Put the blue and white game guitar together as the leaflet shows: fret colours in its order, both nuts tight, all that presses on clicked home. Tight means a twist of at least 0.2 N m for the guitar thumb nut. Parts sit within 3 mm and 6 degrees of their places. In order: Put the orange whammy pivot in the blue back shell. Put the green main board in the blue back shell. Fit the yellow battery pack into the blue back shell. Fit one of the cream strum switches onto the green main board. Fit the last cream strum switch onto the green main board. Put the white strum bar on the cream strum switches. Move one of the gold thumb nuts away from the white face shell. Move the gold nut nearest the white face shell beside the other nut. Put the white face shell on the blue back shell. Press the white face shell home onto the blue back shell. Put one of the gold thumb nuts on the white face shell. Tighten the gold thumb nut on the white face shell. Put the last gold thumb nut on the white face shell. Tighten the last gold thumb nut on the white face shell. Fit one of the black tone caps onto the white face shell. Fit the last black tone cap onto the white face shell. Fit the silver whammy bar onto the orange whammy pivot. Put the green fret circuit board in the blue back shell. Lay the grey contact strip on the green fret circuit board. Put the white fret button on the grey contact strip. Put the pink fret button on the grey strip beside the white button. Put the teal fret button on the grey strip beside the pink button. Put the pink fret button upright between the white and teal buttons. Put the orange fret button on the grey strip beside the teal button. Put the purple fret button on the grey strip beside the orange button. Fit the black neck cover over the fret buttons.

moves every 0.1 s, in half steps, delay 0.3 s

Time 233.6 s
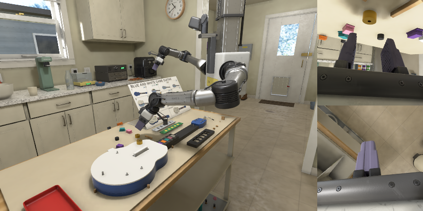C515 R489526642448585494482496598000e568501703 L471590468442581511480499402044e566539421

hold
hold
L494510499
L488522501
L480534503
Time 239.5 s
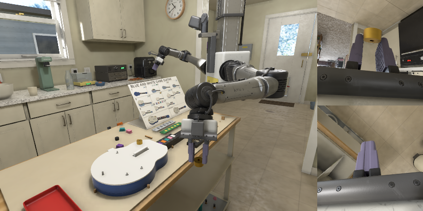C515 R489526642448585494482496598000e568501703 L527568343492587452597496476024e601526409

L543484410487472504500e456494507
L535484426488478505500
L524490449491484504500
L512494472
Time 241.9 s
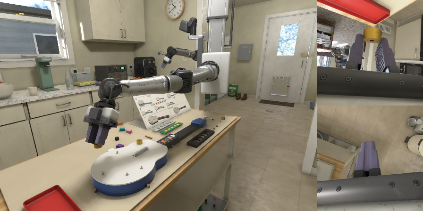C515 R509526693449585512517496598000e605501724 L447563371481581444595500469024e524526442

hold
hold
hold
R500502500 L500502500
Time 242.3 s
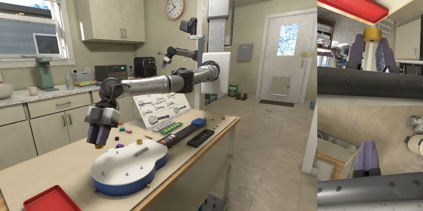C515 R509526693449585512517496598000e605501724 L448563371481581444595500469024e525526442

R500512500e500512500 L500512500e500512500
R500528500e500530500 L500528500e500530500
R500544500e500542500 L500542500e500542500
R500550500e500546500 L500550500e500546500
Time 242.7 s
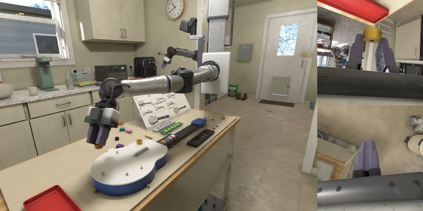C515 R509528693449585512517496598000e605502724 L448566371481581444595500468024e524527442

R500550500e502546501 L500550500e500546500
R500546500e500546500 L500546500e500544500
R500534500e500540500 L500534500e500540500
R500518500e498524499 L500518500e500526500
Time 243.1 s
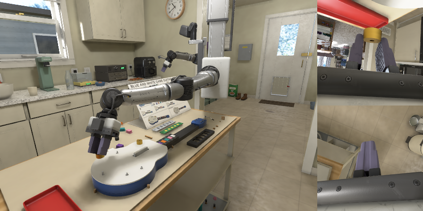C515 R509538693449585512517496598000e605512724 L448575371481581444595500468024e524537442

hold
hold
hold
hold
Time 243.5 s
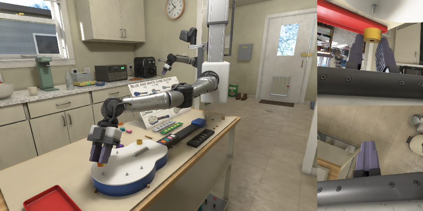C515 R509542693449585512517496598000e604517724 L448580371481581444595500469024e524542442

L500508500
L500516500
L499518502
L499514502
L500508500
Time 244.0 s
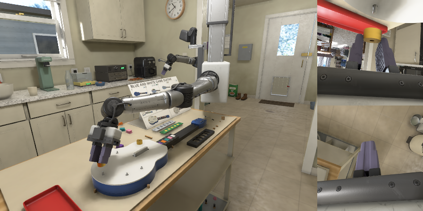C515 R509543693449585512517496598000e605517724 L448581371481581444595500468024e524543442

hold
hold
hold
L501508503
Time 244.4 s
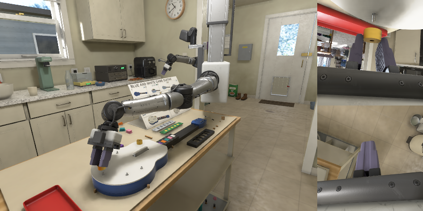C515 R509543693449585512517496598000e605517724 L448583371481581444595500468024e524544442

L501516503
L501518503
L499514502
L500510500
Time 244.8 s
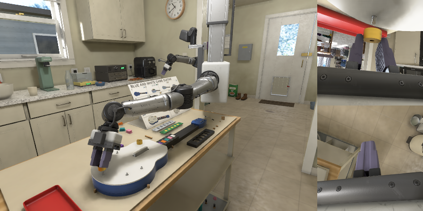C515 R509543693449585512517496598000e605517724 L448585371481581444595500469024e525544442

L500506500
hold
hold
L499502502
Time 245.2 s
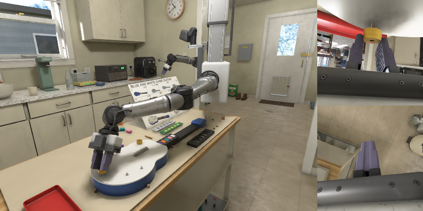C515 R509543693449585512517496598000e605517724 L448587371481581444595500469024e525545442

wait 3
L500502500
L500506500501502498500
L502506501
L501506503500500500500
hold
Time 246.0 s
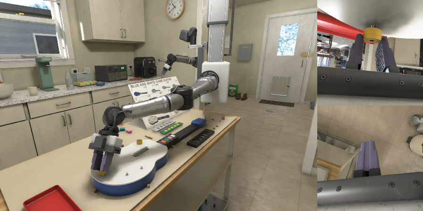C515 R509543693449585512517496598000e605517724 L448588371481581444595500468024e524545442

hold
L499500502500514500500
L496500503500528500500
L496502503500534500500
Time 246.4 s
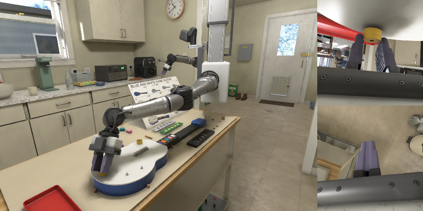C515 R509543693449585512517496598000e605517724 L448589371481581444595500468024e524546442

L496502503500534500500
L496502503500534500500
L498502504500532500500
L498500504500520500500
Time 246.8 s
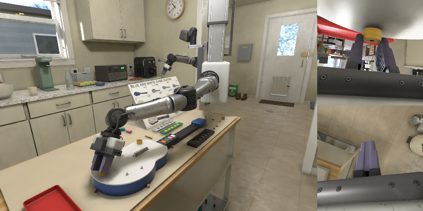C515 R509543693449585512517496598000e605517724 L447589372469581450585500447024e530545439

hold
hold
hold
L500502500500500500510
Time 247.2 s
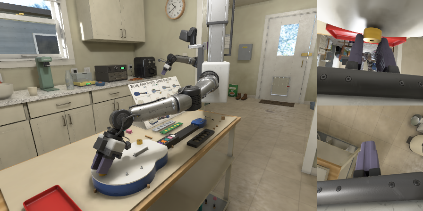C515 R509543693449585512517496598000e605517724 L446589372462581455576500435024e532545437

L500502500500500500505
hold
L500500500
L504502504
L512510513500498500500
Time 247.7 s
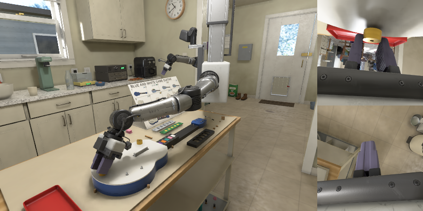C515 R509543693449585512517496598000e605517724 L446589372462581455575500434034e532545437

L512512515
L504508511
L488502496
L473498478
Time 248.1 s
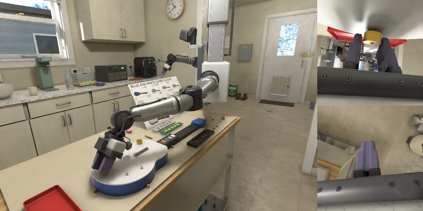C515 R509543693449585512517496598000e604517724 L448591375462581455576500435029e536544435

L476498472
L492500480
L511500496
L527500518
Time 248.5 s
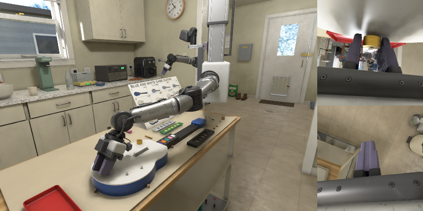C515 R509543693449585512517496598000e605517724 L445591371462581455576500435029e528547440

L524500528
L507500522
L487500503
L471500481
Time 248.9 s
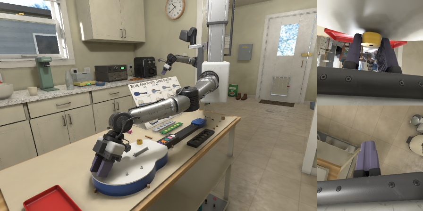C515 R509543693449585512517496598000e605517724 L448591374462581455576500435029e536545436

L476500472
L491500482
L513500497
L529500517500500500500
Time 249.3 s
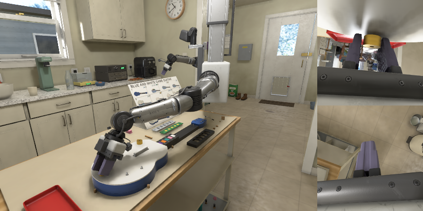C515 R509543693449585512517496598000e604517724 L445591371462581455576500435029e528547440

L525500526
L507500522
L487500503
L471500481
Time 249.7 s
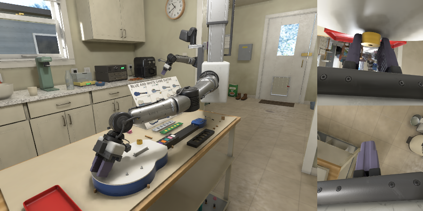C515 R509543693449585512517496598000e605517724 L448591373462581455576500435030e536545436

L475500474
L494500481
L510500498
L525500517
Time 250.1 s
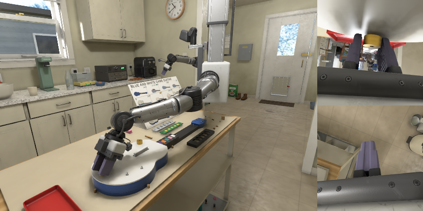C515 R509543693449585512517496598000e604517724 L445591371462581455576500435029e528547440

L525500526
L507500522
L485500504
L469500482
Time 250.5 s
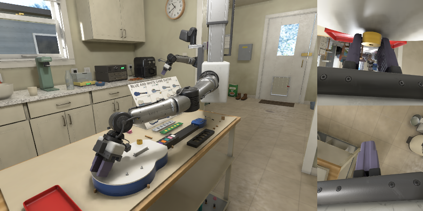C515 R509543693449585512517496598000e605517724 L448591374462581455576500435029e536545436

L475500474
L491500482
L510500498
L527500518
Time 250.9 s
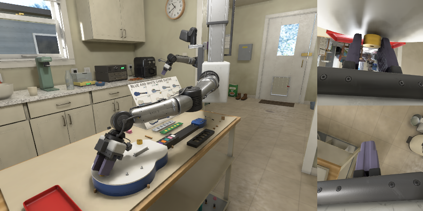C515 R509543693449585512517496598000e604517724 L445591371462581455576500435029e528547440

L525500526
L507502522
L486500502
L470500480e439508532
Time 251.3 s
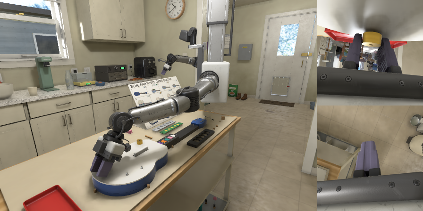C515 R509543693449585512517496598000e605517724 L448591374462581455576500435029e536545436

L475500474
L491496482
L511498496
L528500516
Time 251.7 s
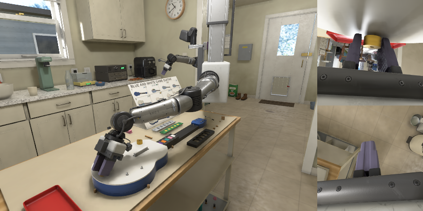C515 R510543693449585512517496598000e604518724 L446591372462581455576500435030e528546440

L525500526
L506500523
L487500503
L470500480
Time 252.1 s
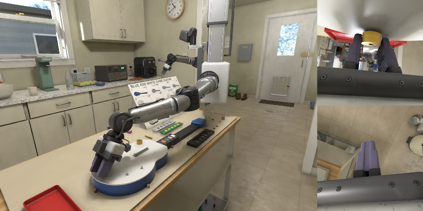C515 R509543693449585512517496598000e605518724 L448591374462581455576500435029e536544436

L475500474
L494500481
L510500498
L525500517
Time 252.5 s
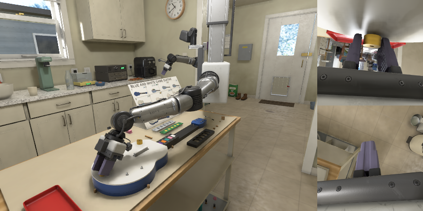C515 R509543693449585512517496598000e604518724 L445591371462581455576500435029e528546440

L525500526
L507500522
L485500504
L470500480
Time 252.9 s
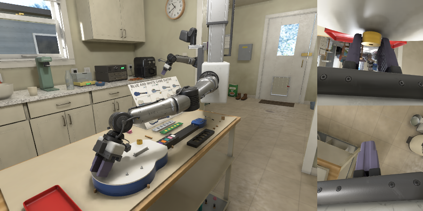C515 R509543693449585512517496598000e604518724 L448591374462581455576500435029e536545435

L475500474
L493500483
L513500497
L527500518
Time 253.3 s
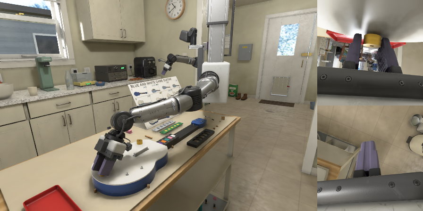C515 R509543693449585512517496598000e604518724 L445591371462581455576500435029e528546440

L523500525
L505500521
L485500504
L471500481
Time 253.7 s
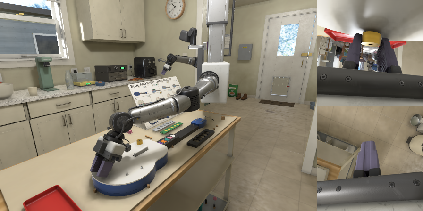C515 R509543693449585512517496598000e604518724 L448591373462581455576500435029e536545435

L475500474
L491500482
L513500497
L527500518
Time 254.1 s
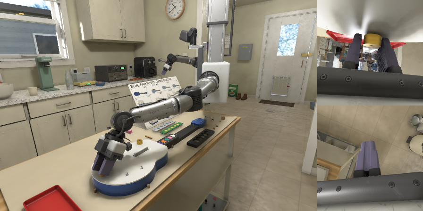C515 R509543693449585512517496598000e604518724 L445591371462581455576500435029e528547440

L525500526
L505500521
L486500502
L470500480
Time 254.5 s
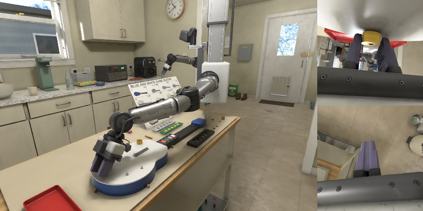C515 R509543693449585512517496598000e605518724 L448591374462581455576500435029e536545435

L471500477
hold
hold
hold
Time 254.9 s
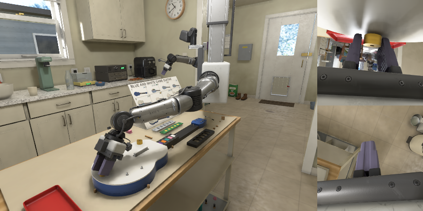C515 R509543693449585512517496598000e604518724 L445591371462581455576500435030e528547440

L498498499
L504498497
L514498512
L525500526
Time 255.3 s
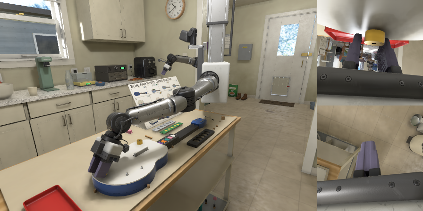C515 R509543693449585512517496598000e604518724 L445591371462581455576500435029e527547441

L516502526
L495502513500502500500
L475500492
L467498477
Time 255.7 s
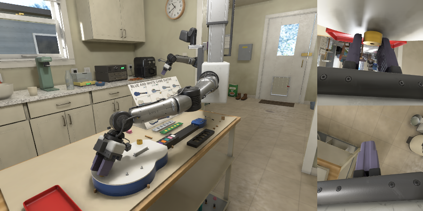C515 R509543693449585512517496598000e604518724 L448591374462581455576500435029e536545435

L480498478
L497498492
L515500510
L526500524
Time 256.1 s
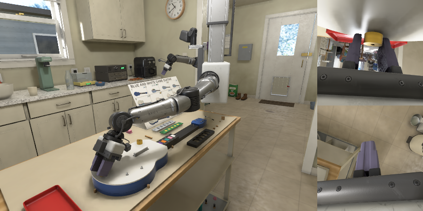C515 R509543693449585512517496598000e604518724 L444591371462581455576500435029e527547441

L516502526
L496502516
L475498492
L467498477
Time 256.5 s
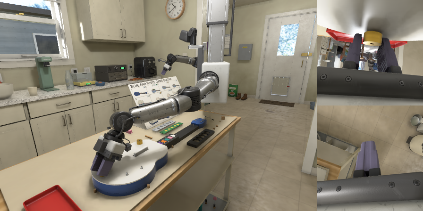C515 R509543693449585512517496598000e604518724 L448591374462581455575499434029e536545435

L480500478
L498500490
L518500509
L528500525
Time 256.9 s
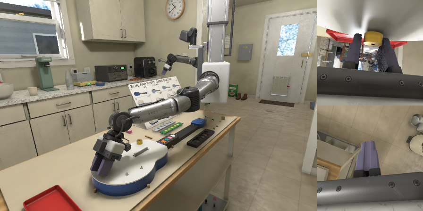C515 R509543693449585512517496598000e604518724 L444591371462581455576499435030e527547441

L517500524
L494500512
L475500492
L470500476
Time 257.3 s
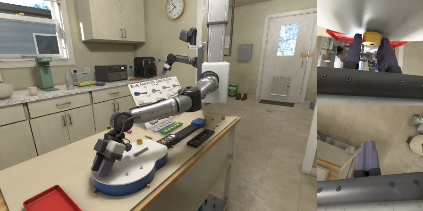C515 R510543693449585512517496598000e604518724 L448591374461581455575500434029e536545435

L480500478
L499500488
L516500508
L528500525
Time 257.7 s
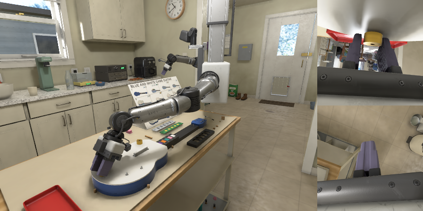C515 R509543693449585512517496598000e604518724 L445591371462581455576499435030e527547441

L517500524
L495500513
L475500492e461502520
L468498475
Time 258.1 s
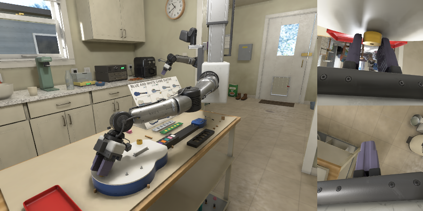C515 R510543693449585512517496598000e604518724 L448591374462581455575499434029e536545435

L480496478
L500498491
L518500509
L528502525
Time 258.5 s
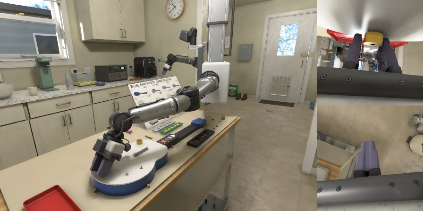C515 R509543693449585512517496598000e604517724 L444591371462581456576500434029e527546441

L517502524
L495500513
L475498492
L468498475
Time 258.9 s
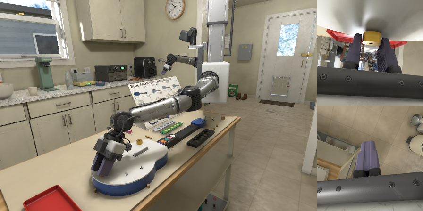C515 R510543693450585512517496598000e604517724 L448591374462581455575499434029e536544435

L480500477
L498498490
L517500511
L528500525
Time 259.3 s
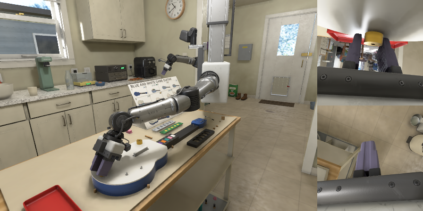C515 R509543693449585512517496598000e604517724 L444591371462581455576500435030e527547441

L517502524
L495500513
L477498493
L468498475
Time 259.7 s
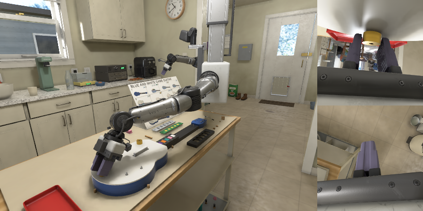C515 R510543693449585512517496598000e604517724 L448591374461581455575499434029e536545436

L480500477
L498500490
L518500509
L528500525
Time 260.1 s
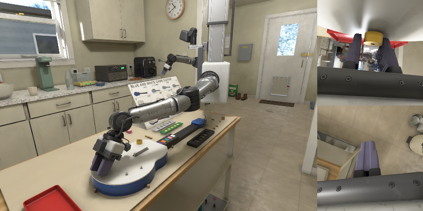C515 R509543693449585512517496598000e604517724 L444591371462581456576500435029e527547441

L517500524
L495500513
L475500492
L471500474
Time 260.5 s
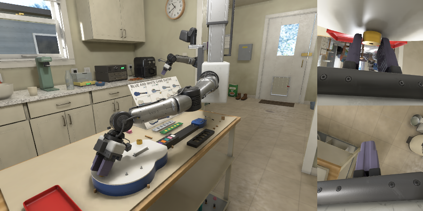C515 R510543693450585512517496598000e604517724 L448591374462581455575499434029e536545435

L482500478
L501500489
L518500509
L529500523
